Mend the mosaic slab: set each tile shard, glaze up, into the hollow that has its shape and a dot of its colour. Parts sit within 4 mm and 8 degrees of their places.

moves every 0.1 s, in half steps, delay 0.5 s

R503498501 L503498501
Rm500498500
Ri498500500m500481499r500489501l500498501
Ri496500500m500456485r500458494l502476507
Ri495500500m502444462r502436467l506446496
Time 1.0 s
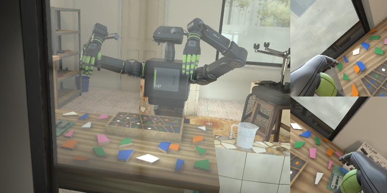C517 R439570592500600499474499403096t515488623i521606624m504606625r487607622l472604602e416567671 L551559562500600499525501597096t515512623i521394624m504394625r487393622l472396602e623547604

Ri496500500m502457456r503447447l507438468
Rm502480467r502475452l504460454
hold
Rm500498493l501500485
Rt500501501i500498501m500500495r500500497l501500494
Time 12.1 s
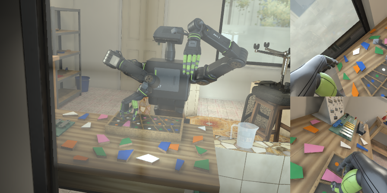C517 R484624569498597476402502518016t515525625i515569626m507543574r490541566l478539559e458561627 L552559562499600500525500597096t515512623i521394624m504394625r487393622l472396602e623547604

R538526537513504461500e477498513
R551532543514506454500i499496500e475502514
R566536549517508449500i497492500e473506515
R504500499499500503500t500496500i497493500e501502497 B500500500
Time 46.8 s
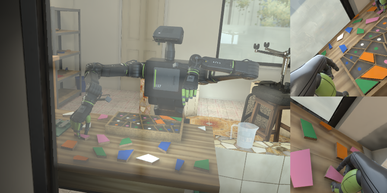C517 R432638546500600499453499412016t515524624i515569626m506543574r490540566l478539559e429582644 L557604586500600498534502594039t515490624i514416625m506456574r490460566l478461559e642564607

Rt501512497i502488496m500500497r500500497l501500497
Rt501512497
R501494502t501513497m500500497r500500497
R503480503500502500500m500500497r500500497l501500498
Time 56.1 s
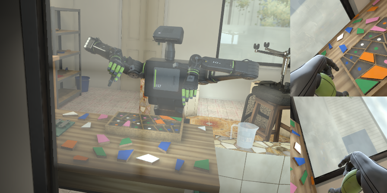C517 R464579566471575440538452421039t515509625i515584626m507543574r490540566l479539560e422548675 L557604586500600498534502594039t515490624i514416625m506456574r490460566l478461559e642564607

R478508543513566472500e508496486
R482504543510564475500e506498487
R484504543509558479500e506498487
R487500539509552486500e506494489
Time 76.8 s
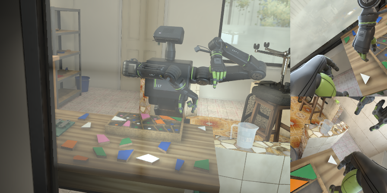C517 R562613576500600499596500529029t515516625i515577626m506544574r490540566l479539560e484571618 L592582594500600499505501600039t515490624i514416625m506456574r490460566l478461559e661567628

R512504504
R503500503
hold
hold
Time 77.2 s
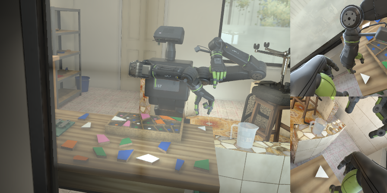C517 R581615578500600499597500524029t515516625i515577626m506544574r490540566l479539560e501572618 L593582594500600499505501600039t515490624i514416625m506456574r490460566l478461559e661567628

R497510508497500499500
R496526512
R495546519499500498500
R494558524
R494560524
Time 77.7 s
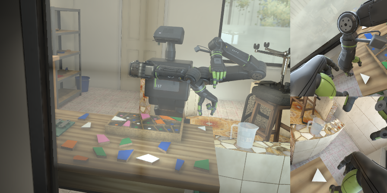C517 R584616578500600499597500523029t515516625i515577626m506544574r490540566l479539560e505573619 L592582594500600499505501600039t515490624i514416625m506456574r490460566l478461559e661567627

R495552519
R497536514e490532497
R497522510e499530496
R498510505e498512501
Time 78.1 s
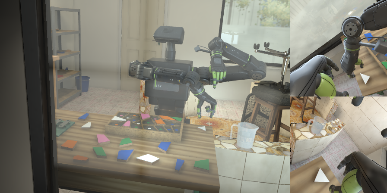C517 R584622580501600498597500523029t515516625i515577626m506544574r490540566l479539560e501575618 L592582594500600499505501600039t515490624i514416625m506456574r490460566l478461559e661567627

Re501500502
hold
hold
hold
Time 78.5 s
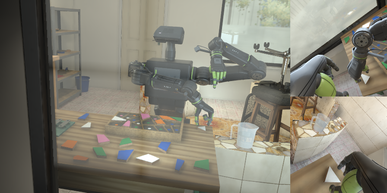C517 R583633583501600498597499523029t515516625i515577626m506544574r490540566l479539560e497582616 L592582594500600499505501600039t515490624i514416625m506456574r490460566l478461559e661567628

R499498503
R499506503t500506500i500494500
R501518502
R501520502498498501500i500494500
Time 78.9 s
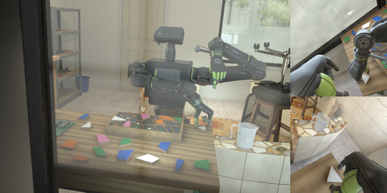C517 R583635584501600498597499523029t515516625i515577626m506544574r490540566l479539560e496584616 L592582594500600499505501600039t515490624i514416625m506456574r490460566l478461559e661567627

Rt500505500i500494500
R499500503500500500500t500505500i500494500
Rt500505500i500494500
Rt499505500i500493500
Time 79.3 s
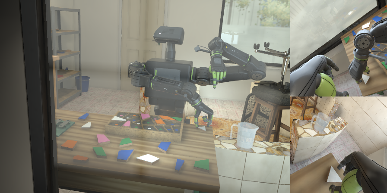C517 R583635584501600499597499523028t515517625i515576626m506544574r490540566l479539560e496584616 L592582594500600499505501600039t515490624i514416625m506456574r490460566l478461559e661567627

Rt500504499i501495499
Rt500508498i501491498m500500498r500500497l500500498
Rt501509497i501491497m500500497
Rt501512497i501489497l501500497
